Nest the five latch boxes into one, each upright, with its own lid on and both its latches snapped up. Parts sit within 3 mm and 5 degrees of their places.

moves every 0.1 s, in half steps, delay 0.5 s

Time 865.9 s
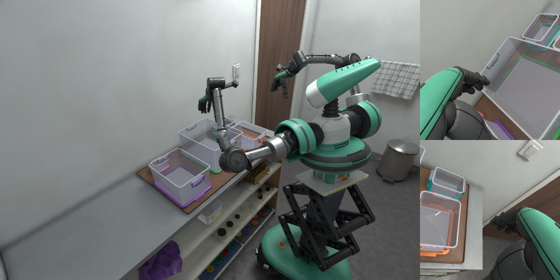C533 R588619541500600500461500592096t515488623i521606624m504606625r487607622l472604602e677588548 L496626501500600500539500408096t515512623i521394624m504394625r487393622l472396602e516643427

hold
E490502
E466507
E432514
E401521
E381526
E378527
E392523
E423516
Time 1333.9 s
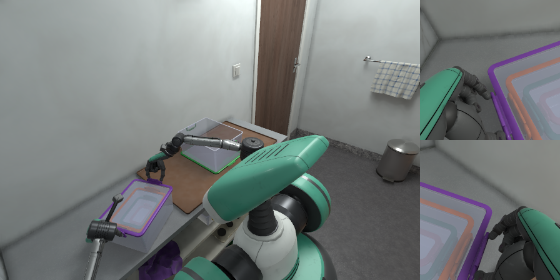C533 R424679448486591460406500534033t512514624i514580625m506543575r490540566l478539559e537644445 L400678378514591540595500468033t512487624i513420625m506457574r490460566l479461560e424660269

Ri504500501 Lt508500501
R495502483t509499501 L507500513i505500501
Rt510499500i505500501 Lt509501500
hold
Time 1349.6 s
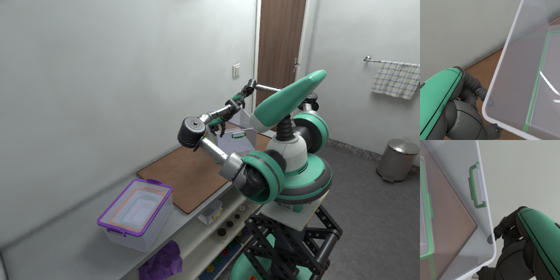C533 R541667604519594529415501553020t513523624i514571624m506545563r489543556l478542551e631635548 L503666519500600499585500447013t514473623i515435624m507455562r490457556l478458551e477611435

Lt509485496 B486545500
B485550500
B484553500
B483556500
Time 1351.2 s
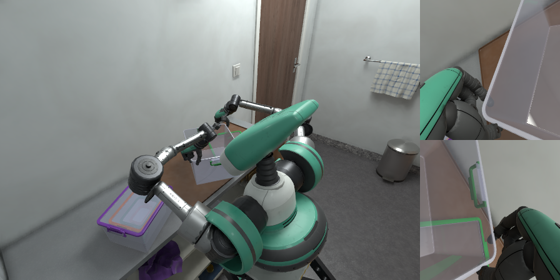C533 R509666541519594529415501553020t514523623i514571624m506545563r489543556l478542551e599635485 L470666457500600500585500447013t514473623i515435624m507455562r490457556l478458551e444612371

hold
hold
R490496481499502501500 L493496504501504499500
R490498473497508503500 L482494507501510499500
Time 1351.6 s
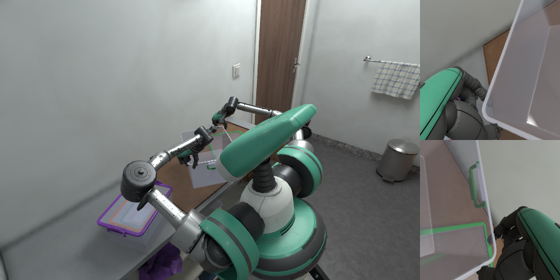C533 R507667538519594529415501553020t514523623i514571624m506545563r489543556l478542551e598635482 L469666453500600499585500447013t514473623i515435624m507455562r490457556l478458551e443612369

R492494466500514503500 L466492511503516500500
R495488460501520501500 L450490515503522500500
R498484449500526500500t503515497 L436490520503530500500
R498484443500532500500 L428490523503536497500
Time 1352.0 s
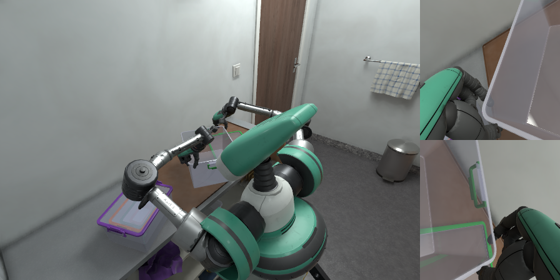C533 R507667538519594529415501553020t514523623i514572624m506545563r489543556l478542551e598635482 L469666454500600499585500447013t514473623i515435624m507455562r490457556l478458551e442612369

R495486438500534500500 L426492527503538497500e479520473
R494490436501534499500 L426494533504538499500
R492494435501534499500 L430498534506538500500
R490500432501534499500 L433506537504538501500
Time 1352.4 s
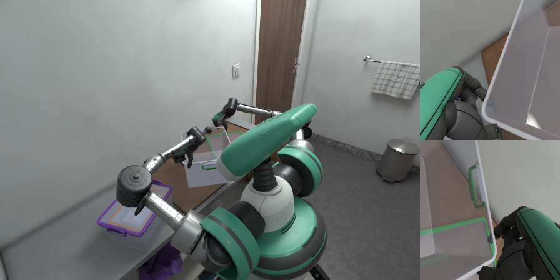C533 R508666533522594526423500564021t513523623i514572625m506545563r489543556l478542551e598635482 L459665455500600500577500437013t514473623i515435624m507455562r490457556l478458551e437615362

R487508432501536499500 L439514540503538500500
R484516432500534497500 L443520542503538500500
R484520438500528497500e453488506 L453522537504534499500
R484518446500524500500e459488504 L466522533504528499500
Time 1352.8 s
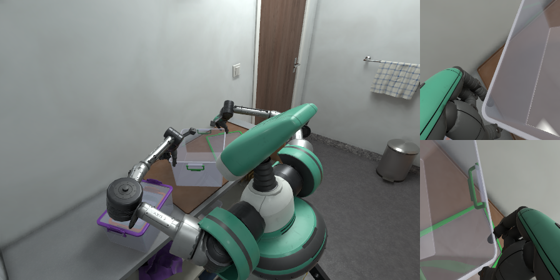C533 R510664522528594520443500582020t511524623i514572625m506545563r489543556l478542551e594633483 L442664460501600500558499419013t514473623i515435624m507455562r490457556l478458551e432621356

R486512460500518500500 L480518525503520500500
R489506472500510500500 L493510518503512500500
R492502483500504500500 L503502511501506501500e505496511
L508498506501504501500
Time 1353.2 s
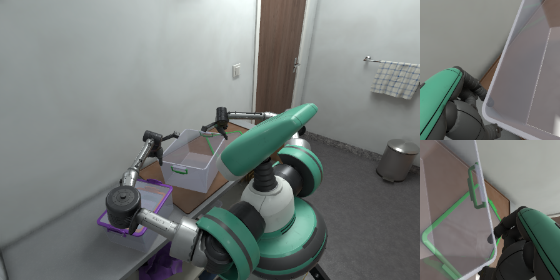C533 R509667509533593512466500594020t511524623i514572625m506545563r489543556l478542551e586631484 L427668467502600500534500406013t514473623i515435624m507455562r490457556l478458551e431629360

hold
hold
R493502496 L513502504
R493510496 L513508504
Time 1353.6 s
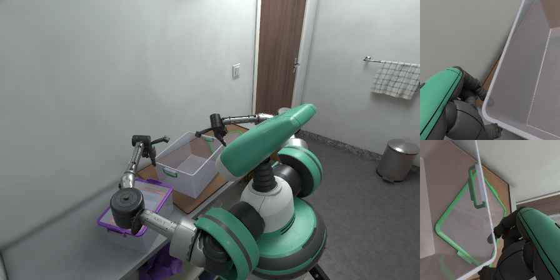C533 R508671503535593508478500598020t512524623i514572625m506545563r489543556l478542551e582630485 L421672471503600501523501403013t514472623i515435624m507455562r490457556l478458551e432632363

R493516496 L513514504
R492518494 L513518504
R492518494 L513518504
R493514496 L513514504
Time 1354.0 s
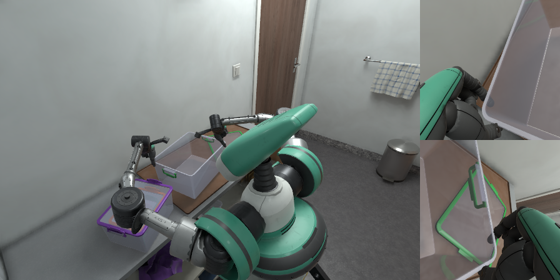C533 R508671502535593508479500598020t512524623i514572625m506545563r489543556l478542551e581630485 L421672471502600501522501402012t515472623i515435624m507455562r490457556l478458551e432632363

R493508496 L513508504
R493504496 L513504504
L513502502
L511502503
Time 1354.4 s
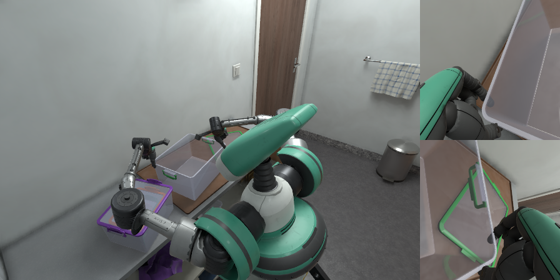C533 R508675502535593508479500598020t512524623i514572625m506545563r489543556l478542551e581632485 L421676471502600501522501402013t514472623i515435624m507455562r490457556l478458551e431634363

L511502503499500499500
hold
Rt503511498i503487498 Lt506489498i501509498
Rt501504499i501495499 Lt502496499i500503499
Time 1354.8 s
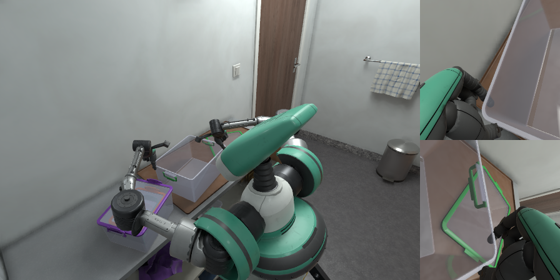C533 R508677502535593508479500598020t512524623i514572625m506545563r489543556l478542551e582633485 L421678472502600502522501402012t515472623i515435624m507455562r490457556l478458551e431635363

Rt500499500i500501500 Lt500501500i500499500
Rt500499500i500501500 Lt500501500i500499500
Rt500498500i500501500 Lt501502500i500499500
Rt501498500 Lt502502500i500499500
Rt502494500i501503500m500499502r500499501l500499501 Lt503505500i500494500m500501502r500501501l500501501
Rt503488501i501508500m500499505r500500503l500500503 Lt503513501i500486501m500501506r500503503
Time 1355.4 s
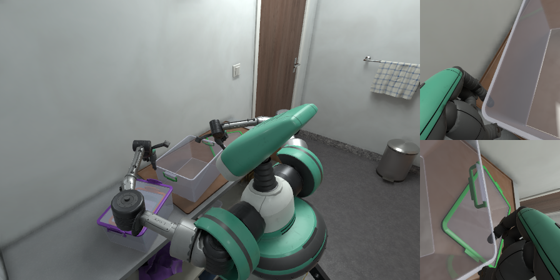C533 R508677502535593508479500598022t511523623i514573625m506545563r489543556l478542551e581633485 L421678471502600502522501402013t514473623i515435624m507455562r490457556l478458551e431635363

Rt504489501i502509500m500500506r500498506l500499504 Lt504516501i501482500m500500507r500502506l501502505
Rt502494500i502508500m500500506r500499503l501498506 Lt504515501i501489501m500500506l501501503
Rt501499500i501503500m500500506r501497504 Lt501506500i500496500m500500506l501501506
Ri500498500m500499505r501498504l501500502 Lt499499500r500500502
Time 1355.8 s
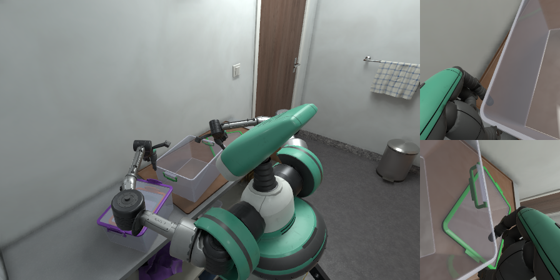C533 R507677502535593508479500598026t511520623i513577625m506545563r489543556l478542551e581633485 L422678472502600501522501402018t512477623i515432624m507455562r490457556l478458551e431635363

R500498500t501500500l501500502 L500498500m500501504r500500502l500501504
R500492500r500500502 L500492500t499497500i500501500r500500502l500500502
R500486500m500500501r500501501 L500486500r500500502l500500501
R501476499r499501501 L500476500r500500502
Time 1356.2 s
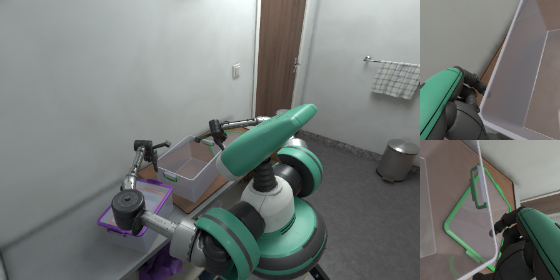C533 R507677502535593508478500598041t514510624i515587625m506545570r490541561l478540556e581633485 L422678472502600501522501402043t516493624i515415625m507456570r490460561l479460555e431635363

R501468499 L500468500r500500502
R500464500 L501464499
R500466500 L501466499
R501474499e499484499 L500472500
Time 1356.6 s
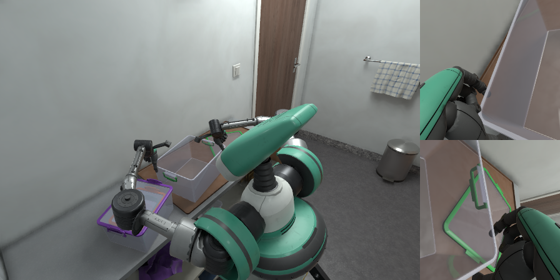C533 R507676502535593508478500598039t515510624i515584625m506544574r491539565l479540559e581632485 L422677472502600501522501402039t515490624i515416625m507457574r490460564l478461559e432634363

R501482499e503482494 L500482500
R500490500 L500490500
hold
L500498500
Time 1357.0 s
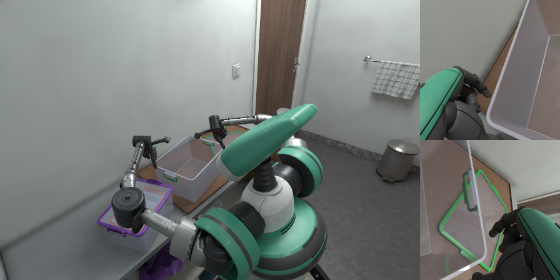C533 R507669502535593508478500598039t515510624i515584625m506544574r490540566l479540559e581630485 L423671472502600501522501402038t515490624i515417625m507457574r490460566l479461559e432632364

hold
R499498499t500497500i500502500 L500498497t500503500i500497500
R490496493499496501500t500492500i500508500 L497498489500496500500t500508500i500492500
R479494484499492501500t500486500i500513500 L496496476500492500500t500513500i500486500
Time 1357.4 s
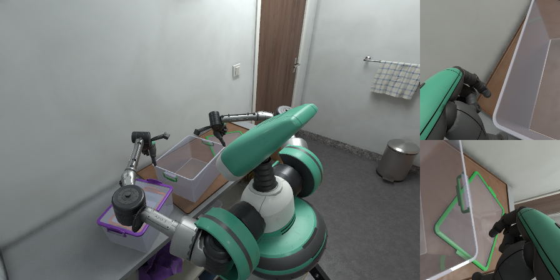C533 R507666502535593508478500598039t515510624i515584625m506544574r490540566l479540559e581628484 L422668472502600501522501402038t515490624i515417625m507457574r490460566l479461559e433631364

R461490471497486503500t500483500i500514500 L491492459500488500500t500517500i500485500e486486457
R444484460496480507500i500512499 L485490442499482501500i500488499e484484443
R427478448494476508500t500493499 L480490422499476501500e481486429
R417478444494472508500 L479492409497472500500e484484415
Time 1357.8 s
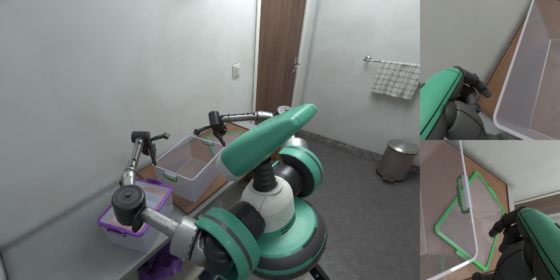C533 R506666501534594508477500597043t515508624i515586625m506544574r490540566l479540559e580628484 L422667471502600501523501403042t515493624i515414625m507457574r490460566l479461559e432631363

R412480441493468507500 L477496402497470500500t500501500
R412484438493468510500 L477496402497470500500
R412492438493468510500e442492486 L477500399497470500500
R412494441493468510500e442490484 L476500401497470500500
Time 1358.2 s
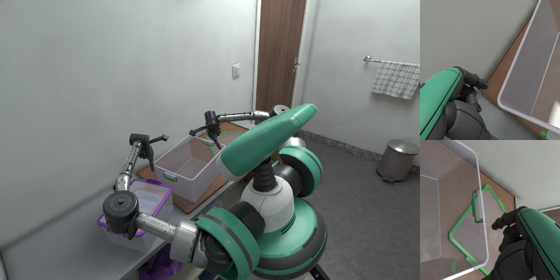C533 R495663493530595510464502593067t515491624i515602624m506544574r490540566l479540559e573626484 L419666459501600501535501406067t515509624i515399625m507457574r490460566l479461559e429628351

R410496439493468510500 L476500401497468500500
R410498439493468510500 L476500401497468500500
R412498441493468510500 L476502401496470501500
R410498442493470510500 L476504401496470501500
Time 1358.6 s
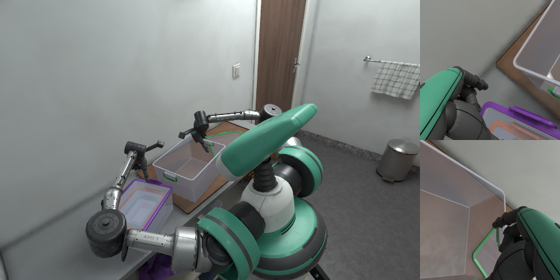C533 R475660480522597511443504582068t515490623i515603624m506544574r490540566l479540559e560623482 L414665439500600501555501416067t515510624i515399625m507457574r490460566l479461559e427627333

R410500442493470510500e444506474 L477508402497468500500
R412506441493468510500e445508472 L476512403497468500500e524516432
R416518445493470510500e448516472 L476516403496470501500
R422528451493472510500e452522474 L477518408496472501500
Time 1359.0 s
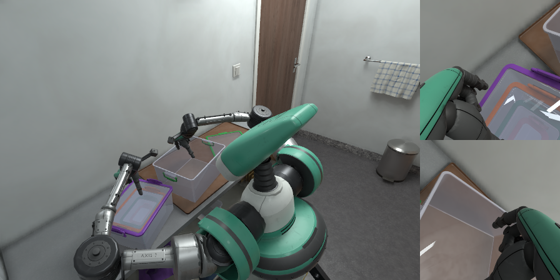C533 R456660467514599510426504567068t515490623i515603624m506544574r490540566l479540559e547624478 L409666418500600500573500431067t515510624i515399625m507457574r490460566l479461559e428630315

R434540458494476508500 L481520418497474500500
R447544465496482507500 L484518432497478500500
R462536478497488506500 L488510453497484500500
R478524488499492504500 L493506470497490500500
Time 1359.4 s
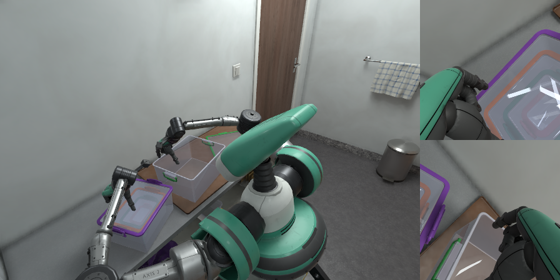C533 R437661455506600506412502548068t515490623i515603624m506544574r490540566l479540559e535626471 L404668397499600499586501450067t515510624i515399625m507457574r490460566l479461559e433634300

R490512496 L497502486
hold
hold
hold
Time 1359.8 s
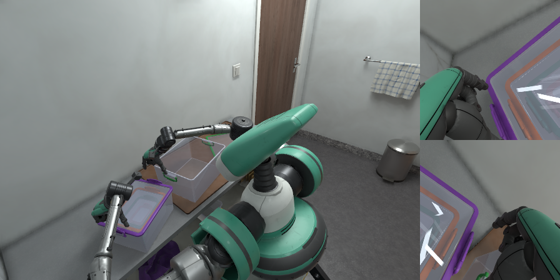C533 R425669447502600503406500535068t515490623i515603624m506544574r490540566l479540559e527631467 L400672382499600498593500464067t515510624i515399625m507457574r490460566l479461559e439639291

hold
hold
R503500500
hold
R501500501
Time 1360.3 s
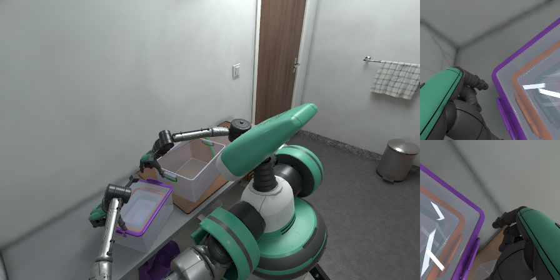C533 R424671446500600503406499534068t515490623i515603624m506544574r490540566l479540559e527632467 L400672381499600497594500466067t515510624i515399625m507457574r490460566l479461559e439640290

hold
hold
hold
hold
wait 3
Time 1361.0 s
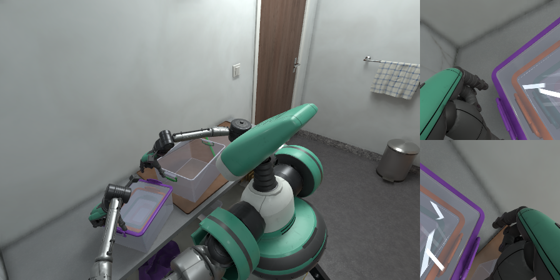C533 R424671446500600503406499534068t515490623i515603624m506544574r490540566l479540559e527632467 L400672381499600497594500466067t515510624i515399625m507457574r490460566l479461559e439640290

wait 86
R500508500 L501506496
R500518500499498499500 L503514494500498500500
R501532499 L501526496
R500540500501500499500 L501534499
R500540497 L501534501
R499530493 L501526504
R499518493 L503516506
R499508493 L504506507i500497499
hold
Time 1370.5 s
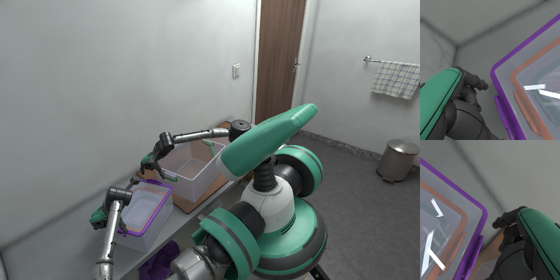C533 R424676446501600503406500533068t515490623i515603624m506544574r490540566l479540559e527635467 L400676380499600497594500467067t515510624i515399625m507457574r490460566l479461559e440641289

Li502496499
Lt503500500
Rt503500500i502500500 Lt504500500
Rt504501500 Li503497499
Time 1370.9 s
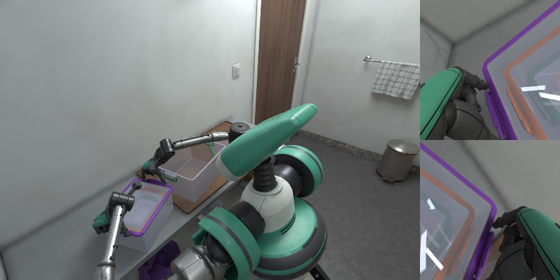C533 R424681445501600504406500533069t514490623i514603624m506544574r490540566l479540559e526637467 L400681381499600497594500467067t514510624i514399625m507457574r490460566l479461559e440642290

Lt504500500
Rt504501500i502499500 Lt505501500
Rt505501500i503498501 L501500504i503496499
Rt505502500i503497501
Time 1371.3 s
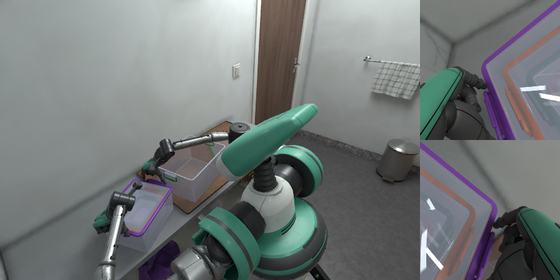C533 R424681445501600504406500533069t513490623i514604624m506544574r490540566l479540559e526637467 L401681381499600497594500467068t513510624i514397624m507457574r490460566l479461559e439642290

R499504496t506504501i503495502
Ri502493502 Lt505500500i503496499
Ri502492503 Lt506500500
Ri502491503 Li504496499
Ri503491502
Ri503491502
Rt504509504i502493502 Lt504495502i502500500
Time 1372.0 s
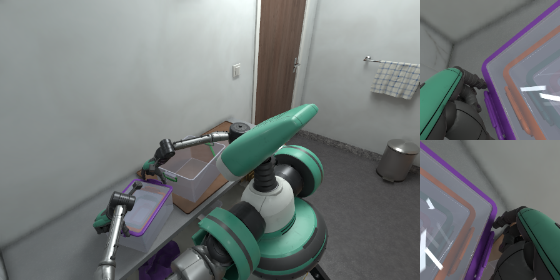C533 R424681445501600504406500534068t514490622i515602624m506544574r490540566l479540559e526637467 L401681381499600497594500467068t514510623i514397624m507457574r490460566l479461559e440642290

Rt501512502i500496500 Lt502491501i501507501
Rt501510501i500498499 Lt501492501i500512501
Rt501510500i500504499 Li500512500
Rt503503501i501497501m500500499 Lt502495500i501509500
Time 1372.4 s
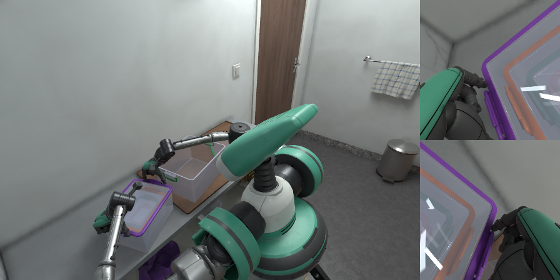C533 R424681445502600504406500534064t515491623i515596626m506544574r490540566l479540559e526637467 L401681380499600497594500467068t514509623i515396624m507457574r490460566l479461559e440642290

Rt503511502i502488502m500500497r500501498l500500498 Lt502495501i501499501
Rt504519503i502478502r500500497 Lt503488502i502506503m500500498r500500498l500500499
Rm500500497l501500497 Lt503480502i502515503m500500497r500500497l501500497
Rt503519501i502481501m500500497r500500497 Lt503478501i502519502m500500497
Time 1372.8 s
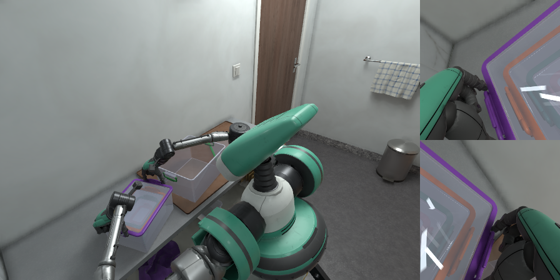C533 R424681445502600504406500534057t512498624i514596625m506544574r490540566l479540559e526637467 L401681381499600497594500467058t513504624i514405626m507457574r490460566l479461559e439642290

R499498496m500500497r500500497l501501498 L500496503m500500497r500500497
R499492496m500500497l500500498e503490500 L500490503m500500497r500500497l501500498
R499482496m500500497r500500497l500500498 L500480503m500500497l500500498
R500468494 L501468504m500500497r500500497l500500498
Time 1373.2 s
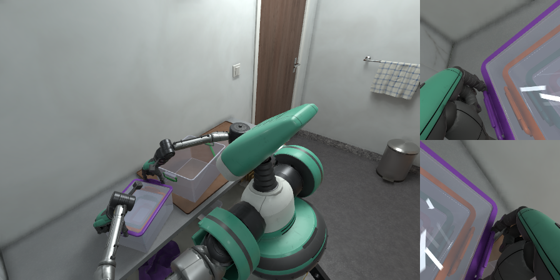C533 R424681445501600504406500534054t512500625i514593626m506544571r490540563l479540557e526637467 L401681381499600497594500467054t512500625i513406626m507457573r490460565l479461558e439642290

R500450494m500500497r500501497l500501498 L503452503i502517501m500500497l500500498
R502440493499498501500 L504440501m500500497r500499497l500499498
R502426493m500500497r500501498l500501498 L503426503
R500414494 L501416504m500500497r500499498l500499498
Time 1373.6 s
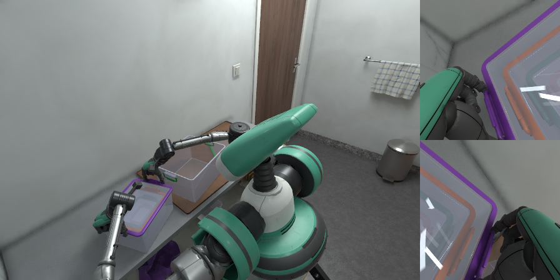C533 R423681445502600504406501534053t512500625i514593626m506544568r490540560l479540555e526636467 L400680381499600497594500467053t512500625i513407627m507457569r490460561l479461555e439642290

R500402494e496450482 L501402504
R500392494m500501499r500501499l500501499 L503392503m500499498r499499498l500499499
R502386493 L503386503e488462528
R503388494 L504388504e491454528
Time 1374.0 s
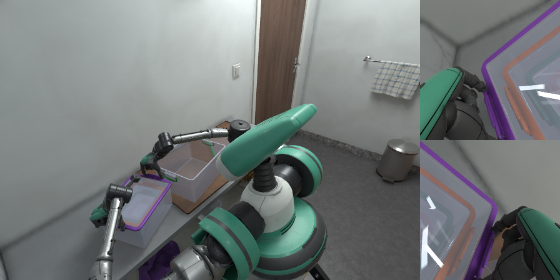C533 R424670445502600503406501533053t512500625i514593626m506544565r490541557l478541552e526632466 L401669381499600497594500467053t512499625i513407626m507457566r490459558l479460553e438639291

R511398500499500501500r500502499 L508398511501504501500
R524412507499504501500 L515414521500506503500
R545436520500508500500 L525436540499510501500
R560456533500512500500 L533454554500516500500
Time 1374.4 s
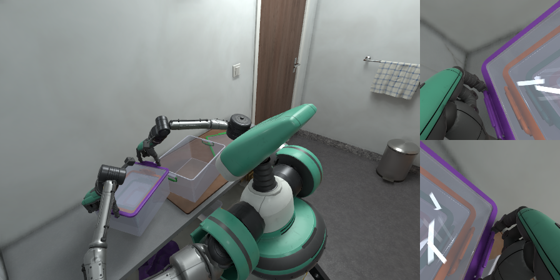C533 R423649446502600503406501534054t512500625i513593626m506545563r490542556l478542551e525622462 L400649381499600497594499467053t512499625i513407626m507456563r490458556l478459551e436634296

R576476544500516500500 L541476569500520500500
R584490546500518500500e570496552 L546492576501520501500t505481501m500499500r500499499l500500499
R580500542500516500500e567498546 L546502573501518501500
R567504535500514500500 L540504561503516500500
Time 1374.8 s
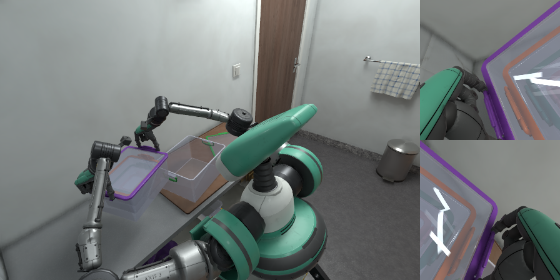C533 R428632448502600503407500537054t512500625i513593626m506545563r490543556l478542551e527615460 L403632385499600497593500464053t511499625i513407626m507456563r490458556l478459551e434625303

R549504522500510500500 L530504546501514499500
R532500513500506500500 L519502531501510499500e500488517
R517498503 L511498517
R506496497500500500500
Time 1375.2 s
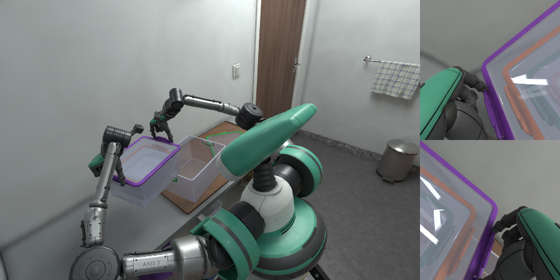C533 R444631459502600503413500549054t512500625i513593626m506545563r490543556l478542551e540615470 L411630399498600496588500452054t512499625i513407626m507455563r490458556l478458551e432620312

hold
Rt501518501i503482501 L504496501
B500499500
B501494500
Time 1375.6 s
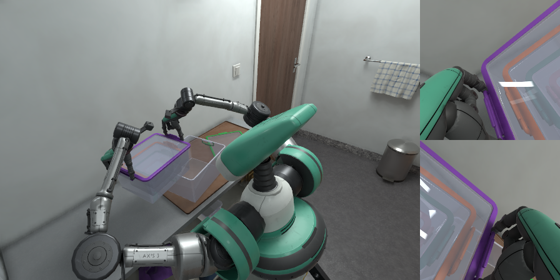C533 R452632464502600503416500554054t512500625i513593626m506545563r490543556l478542551e547616475 L415632406498600497584500446054t512499625i513407626m507455563r490457555l478459550e432619316

L506494503 B504483500
R503494497499498501500 B507470500
B510458500
B512449500
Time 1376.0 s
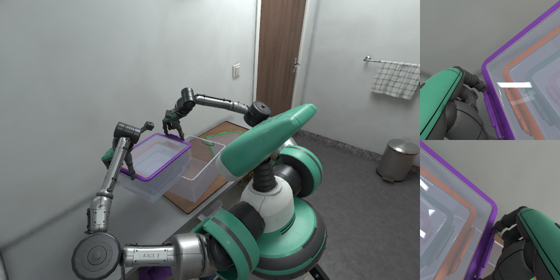C533 R452632464502600503416500554054t512500625i513593626m506545563r490543556l478542551e547616475 L415632406498600497584500446054t512499625i513407626m507455563r490457555l478459550e432619316

B514442501
B515438501
B515438501
B514441500
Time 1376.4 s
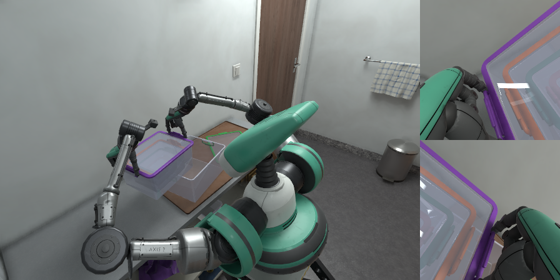C533 R457632472503600503416500555054t511500625i513593626m506545563r490543556l478542551e553616484 L420632415499600497584500446054t512499625i513407626m507455563r490457555l478459550e438619326

B513446500
B511454500
B508465501
B505477500
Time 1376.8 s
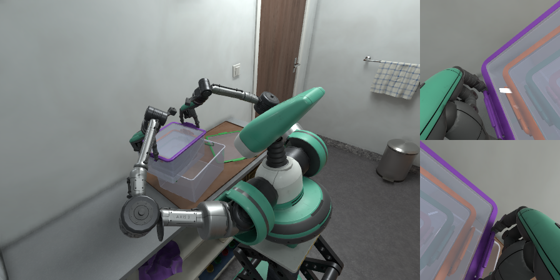C533 R471632496502600503416500554054t511500625i513593626m506545563r490543556l478542551e566616507 L434632438499600497584500447054t512499625i513407626m507455563r490457555l478459550e451619348

B502489500
hold
hold
hold
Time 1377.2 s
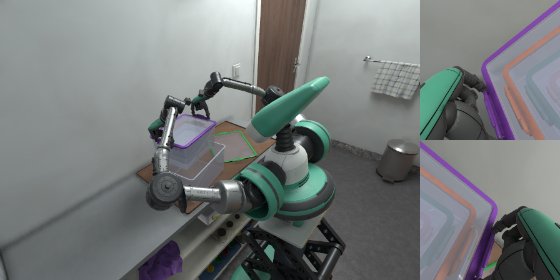C533 R482632515502600502416500554054t511500625i513593626m506545563r490543556l478542551e577616525 L445632457498600496585499447054t512499625i513407626m507455563r490457555l478459550e462619366

hold
hold
hold
hold
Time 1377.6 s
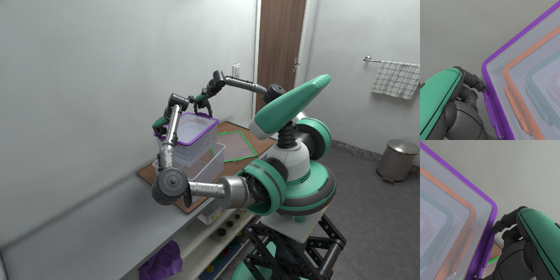C533 R483632515502600503416500554054t511500625i513593626m506545563r490543556l478542551e578616527 L446632458499600497585500447054t512499625i513407626m507455563r490457555l478459550e463619368

hold
R497498489 L504500501
R496504487499496501500 L504506504501502501500
R497510489 L506510506
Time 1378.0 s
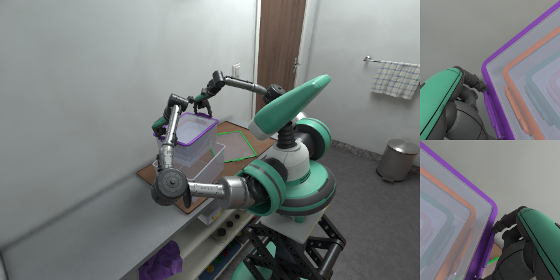C533 R483632516502600503416500554054t511500625i513593626m506545563r490543556l478542551e578616527 L446632458498600497585500447054t512499625i513407626m507455563r490457555l478459550e463619368

R499510490 L506510506t506481501
R499508490 L506508506
R500506492 L506506506
R500502492 L506502506
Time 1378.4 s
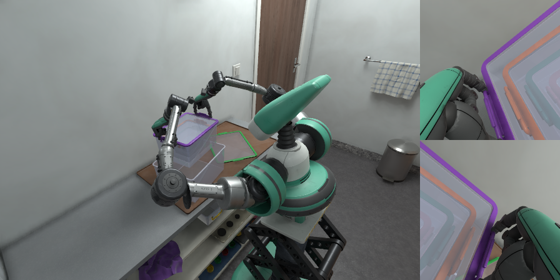C533 R483633515502600503416500554054t511500625i513593626m506545563r490543556l478542551e578616527 L446633458498600497584500446054t511499625i513407626m507455563r490457555l478459550e463619368

R497498491
R497494491501496501500
R499494490
hold
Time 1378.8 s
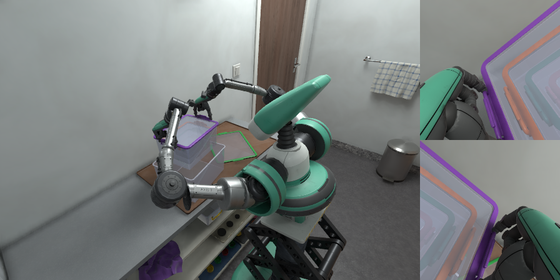C533 R483636515502600503416500554054t510500625i512593626m506545563r490543556l478542551e579618528 L446636458498600497584500446054t511499625i512407626m507455563r490457555l478459550e463620367

R499494490t503516501
R496500490t503514501i504484501 L506500503501500501500t507484501i503514502
R493508493499494501500t503513501i504485501 L503508503t507485501i503513502
R493522493t503512501i504486501 L503522503t507486501i503512502
